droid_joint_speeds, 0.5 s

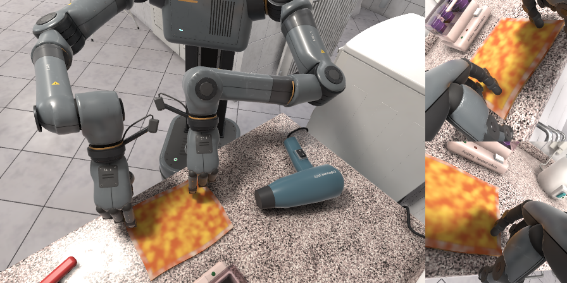R joints 66 41 -50 69 -119 66 -160, 687 -78 821, -7 -2 -100, 96 28 -8, 33, tips 17 13 124, 27 80 125, 6 44 75, -13 40 67. L joints 57 39 -57 108 39 -98 84, 583 52 822, -12 -4 -99, -95 -27 12, 33, tips 17 -13 123, 27 -79 125, 6 -44 75, -13 -40 67. Torso joints 506. Camera 916 98 1354, -64 -3 -77, -13 99 7

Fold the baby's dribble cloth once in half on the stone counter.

[-0.03, 0.09, 0.01, 0.11, 0.03, 0.04, 0.02, 0.66, 0.000, 0.000, 0.000, -0.001, 0.001, 0.003, 0.000, 0.000, 0.000, 0.000, 0.000, 0.000, 0.02, -0.05, -0.02, 0.03, 0.00, -0.07, 0.05, 0.66, 0.000, 0.000, 0.000, 0.000, 0.000, 0.000, 0.000, 0.000, 0.000, 0.000, 0.000, 0.000, 0.000]
